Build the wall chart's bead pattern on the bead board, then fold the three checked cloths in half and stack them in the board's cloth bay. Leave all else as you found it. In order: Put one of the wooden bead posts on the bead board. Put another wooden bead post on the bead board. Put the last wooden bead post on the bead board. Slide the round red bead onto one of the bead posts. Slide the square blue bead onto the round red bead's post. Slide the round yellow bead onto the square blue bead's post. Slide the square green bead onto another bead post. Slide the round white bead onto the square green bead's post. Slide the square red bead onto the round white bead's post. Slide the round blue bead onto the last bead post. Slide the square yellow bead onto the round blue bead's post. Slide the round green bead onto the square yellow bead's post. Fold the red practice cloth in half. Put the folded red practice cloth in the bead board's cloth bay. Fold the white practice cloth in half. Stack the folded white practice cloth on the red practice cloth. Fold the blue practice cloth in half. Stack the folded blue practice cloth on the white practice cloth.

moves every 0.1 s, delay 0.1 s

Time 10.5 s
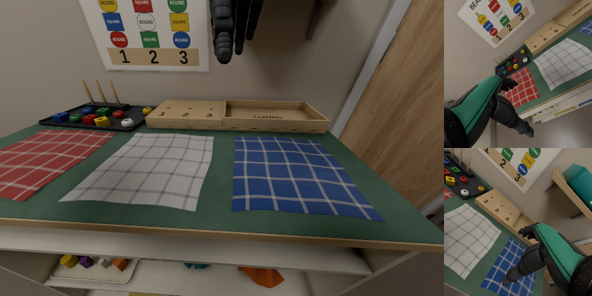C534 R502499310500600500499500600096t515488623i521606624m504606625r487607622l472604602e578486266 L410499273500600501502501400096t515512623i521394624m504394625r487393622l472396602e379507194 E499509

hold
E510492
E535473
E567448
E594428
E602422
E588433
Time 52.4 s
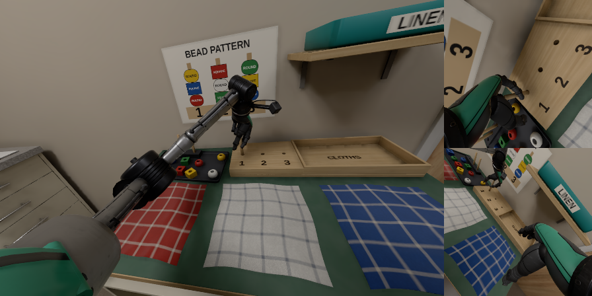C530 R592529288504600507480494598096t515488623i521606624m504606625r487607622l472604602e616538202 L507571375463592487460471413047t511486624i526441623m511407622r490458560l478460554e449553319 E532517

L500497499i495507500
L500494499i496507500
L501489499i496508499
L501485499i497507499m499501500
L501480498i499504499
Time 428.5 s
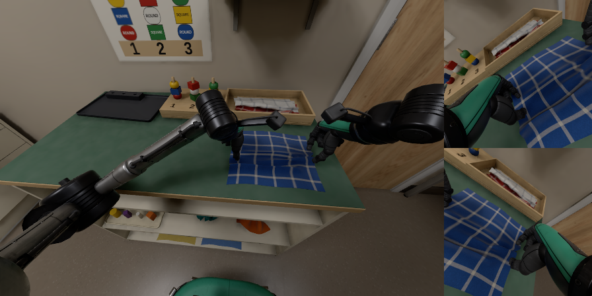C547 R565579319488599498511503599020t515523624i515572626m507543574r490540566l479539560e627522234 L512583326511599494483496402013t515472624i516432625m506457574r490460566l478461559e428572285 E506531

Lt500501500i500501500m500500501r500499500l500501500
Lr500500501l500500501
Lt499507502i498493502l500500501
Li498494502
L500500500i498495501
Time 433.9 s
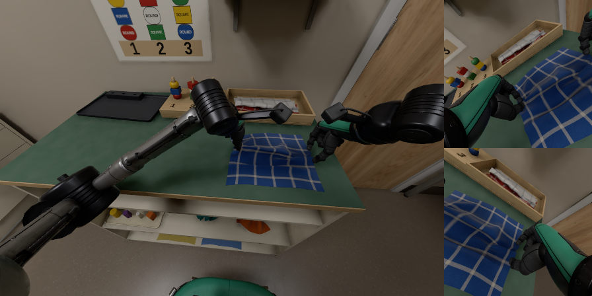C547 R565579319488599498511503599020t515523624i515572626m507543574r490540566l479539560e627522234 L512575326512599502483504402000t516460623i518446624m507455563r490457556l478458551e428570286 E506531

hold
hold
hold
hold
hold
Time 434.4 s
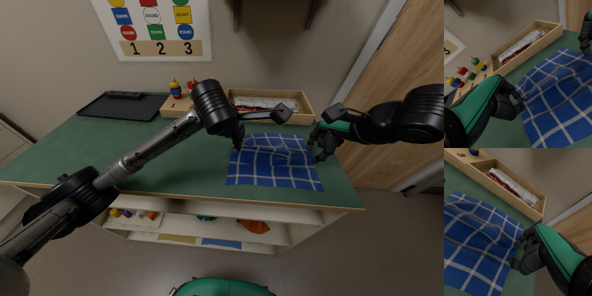C547 R565579319488599498511503599020t515523624i515572626m507543574r490540566l479539560e627522234 L512575326512599502483504402000t516460623i518446624m507455563r490457556l478458551e428570286 E506531

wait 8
R498500502501500500500i500499500
R497501504i500497499e499496504
R496503505501500500500t501505499i501492498m500500499r500500499l500500499e499496506
R496504504t500499501i500499500m500500501r500501500l500501500e499497506
R497506503t501505499i501495499m500501500r500500499l500500499e498499505
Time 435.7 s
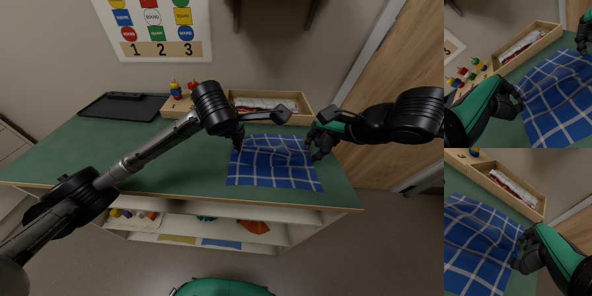C547 R563580321488599499511502599015t515525624i516567625m507543573r490540566l479539559e626521236 L512576326512599502482504402000t516460623i518446624m507455563r490457556l478458551e428570286 E506531

R498506502t501511498i501490497m500500497r500500497l500500498e499499504
R499506501t500501500i499503500m499500500r500500501l500500501
R500506500r500500501l500500501
R500505500m500500502
R500505500i500503501
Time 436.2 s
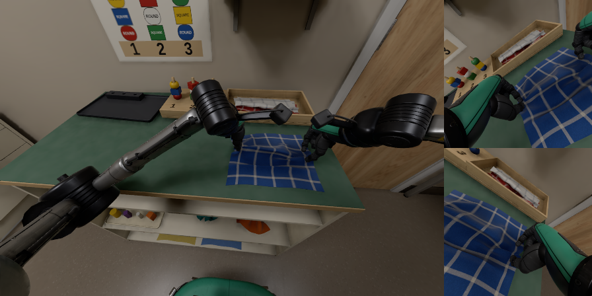C547 R563583322488599499511502599014t515527624i515570626m506543574r490540566l479539559e626521238 L512575326512599502483504402000t516460623i518446624m507455563r490457556l478458551e428570286 E506531

Ri500500501
R500502499i500499500
Ri500499499
Ri500498499
hold
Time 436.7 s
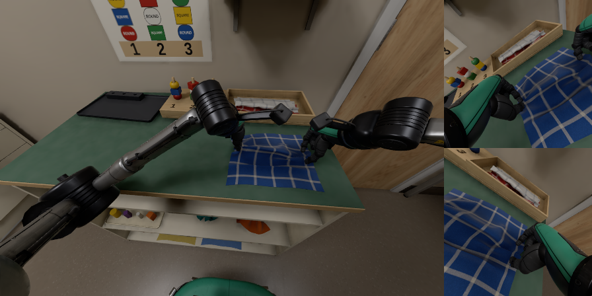C547 R563584322488599500511501599017t515525624i515570626m506543574r490540566l479539559e626521238 L512575326512599502482504402000t516460623i518446624m507455563r490457556l478458551e428570286 E506531

Rt500501500
Rt500503500i500495499
R500502499500500500500t500498500i500501500
Rt500487500i500510500
R500502499500500500500t500481500i500517500
Rt500481500i500519500
R500502500t500485500i500518500
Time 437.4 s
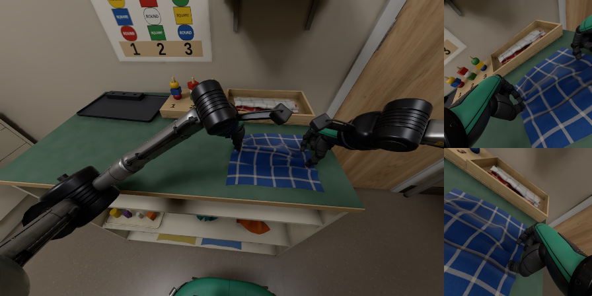C547 R563584322488599500511501599032t515514624i515577625m506543574r490540566l479539559e626521238 L512575326512599502483504402000t516460623i518446624m507455563r490457556l478458551e428570286 E506531

R500502500500500500500t500492500i500515500
Rt500499500i500513499
R501502501500500500500
Rt500502500
hold
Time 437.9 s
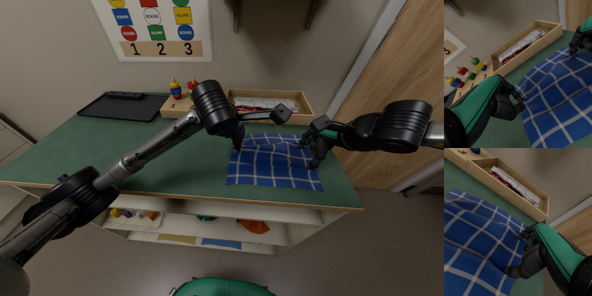C547 R563584322488599501511500599047t515505624i515589625m506543574r490540566l479539559e626522237 L512575326512599502483504402000t516460623i518446624m507455563r490457556l478458551e428570286 E506531

Rt500502500i499506499
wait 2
Ri499504499
Ri499504500
Ri499503500
hold
Ri500502500
hold
R501498500i500502500
R500495500i500502500
R500493501i500501500
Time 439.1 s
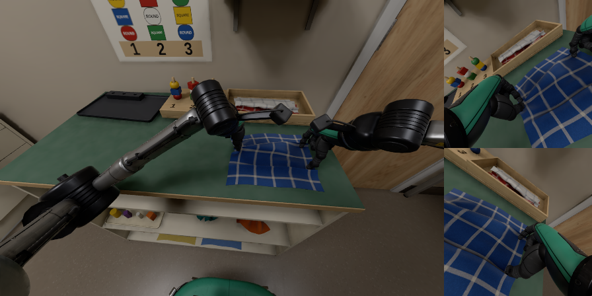C547 R563584322488599501511501599046t515507624i515591625m506543574r490540566l479539559e626522237 L512576326512599502483504402000t516460623i518446624m507455563r490457556l478458551e428570286 E506531

R500493500t500504500i500496500
Rt500509500i500490500m500500498r500500498l500500498
R500498500t500501500i500499500m500500501r500500501l501500500
Rt500496500i500501500r500500501
Ri500503500r500500501l500500501
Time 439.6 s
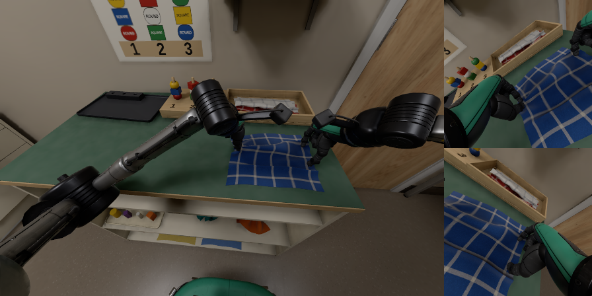C547 R563582322488599501511501599039t515511624i515586625m506543574r490540565l479539559e626521237 L512575326512599502483504402000t516460623i518446624m507455563r490457556l478458551e428570286 E506531

hold
Rt500503500i500497500
R500499499499500500500t500510500i500492500
R500498499t500512500i500488500
R500497499499500500500t500511500i500488500
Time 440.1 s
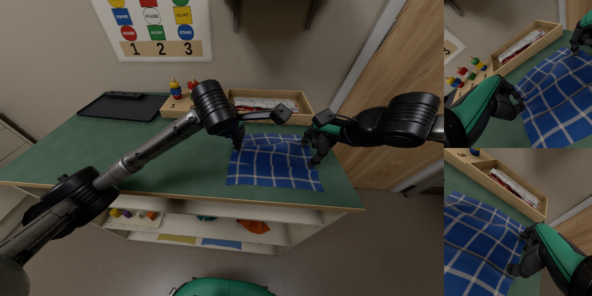C547 R563582322488599500511501599039t515510624i515585625m506543575r490540566l478539559e626521237 L512575326512599502483504402000t516460623i518446624m507455563r490457556l478458551e428570286 E506531

Rt500509500i500488500
R500499498t500508500i500495500
R500500498t500502500i500495500
R500501498t500503500
Rt500502499i500494499m500500499
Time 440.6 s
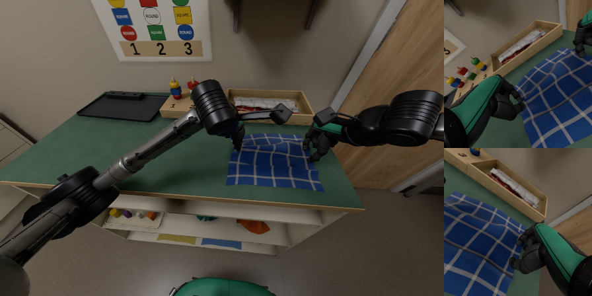C547 R563581321488599499511502599018t515523624i515570626m507543575r490540566l478539559e626521237 L512575326512599502483504402000t516460623i518446624m507455563r490457556l478458551e428570286 E506531

R500502499t501512498i502487497m500500497r500501498l501500498
R499502498t500501500i500498500m499500500r500501500l501500500
R499502498i500504501m500500501r500500501
R500502499l500500501
R500503499
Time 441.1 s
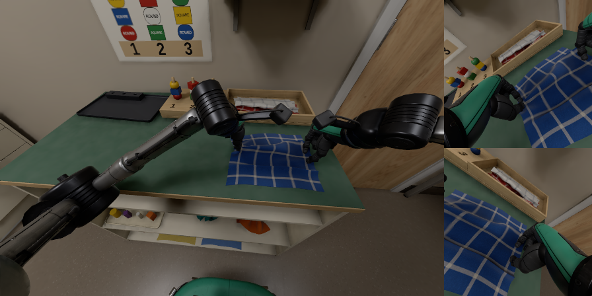C547 R563582321488599499511502599013t515527624i516566625m506543574r490540566l479539559e626521236 L512575326512599502483504402000t516460623i518446624m507455563r490457556l478458551e428570286 E506531

R500503500
R500503500
R500503500
R500503500
hold
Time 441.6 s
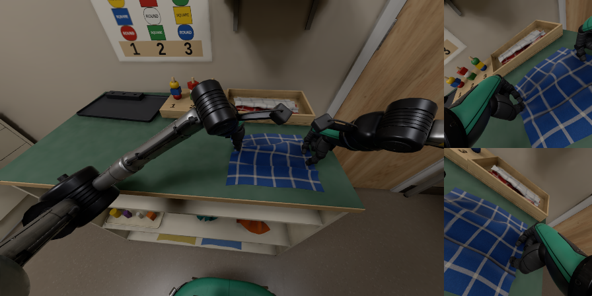C547 R563584320488599499511502599015t515526624i516568625m507543574r490540566l479539559e626522237 L512575326512599502483504402000t516460623i518446624m507455563r490457556l478458551e428570286 E506531

R500501499i499500500
hold
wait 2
R500499500501500500500
R500496500
R500495501501500500500
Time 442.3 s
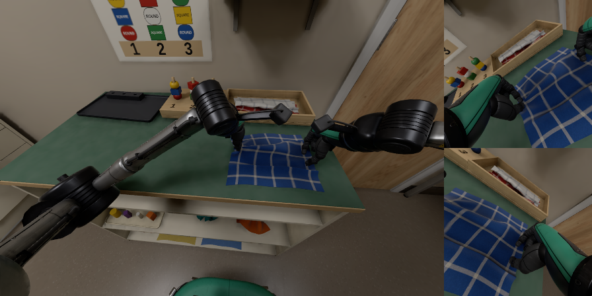C547 R563584321488599500511501599015t515526624i515568625m507543574r490540566l479539559e626522236 L512576326512599502483504402000t516460623i518446624m507455563r490457556l478458551e428570286 E506531

R501495503
R501497504
R500499505
R500502504
R500504502
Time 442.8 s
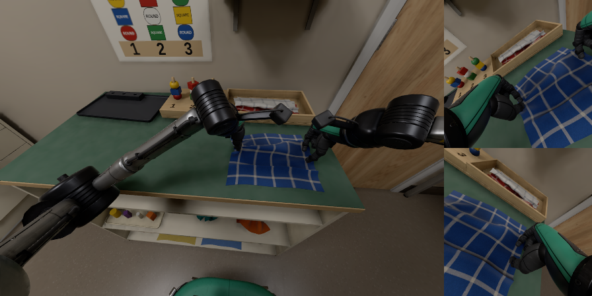C547 R563582322488599501511500599015t515526624i515568625m507543574r490540566l479539559e626522237 L512575326512599502483504402000t516460623i518446624m507455563r490457556l478458551e428570286 E506531

R501504500
R500504500
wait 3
Rt500503500i500498500
R500502500t501506499i501494499r500500499
Rt502517495i503483495m500500497r500500497l500501498
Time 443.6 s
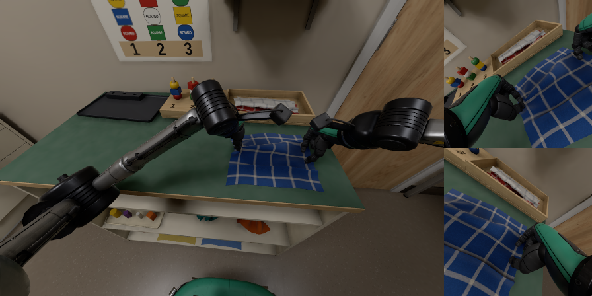C547 R563584323488599501511500599015t515525624i515568625m507543574r490540566l479539559e626522238 L512575326512599502483504402000t516460623i518446624m507455563r490457556l478458551e428570286 E506531

Rt503527491i505474490l501500497
R500501500t502522493i503481493m500500497r500500497l501500497
Rt500510497i500492497m500500497r500500497l501500498
Rt499506499i499495499m500500497r500500497l500500498
Rt500503500i500498500m500500497r500500497l500500498
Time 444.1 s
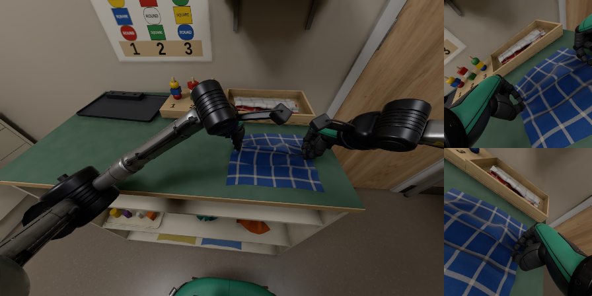C547 R563584323488599501511500599000t516539621i517554622m507543571r490540563l479539556e626522238 L512575326512599502483504402000t516460623i518446624m507455563r490457556l478458551e428570286 E506531

Rt500501501i500499501m500500497r500500497l500500498
Rt500500501i500500501m500500497l500501498
R500500500t500498501i500502501r500501498
R500498500m500501499r499502500l500501500
R500495500m500500501r499501501l500500501
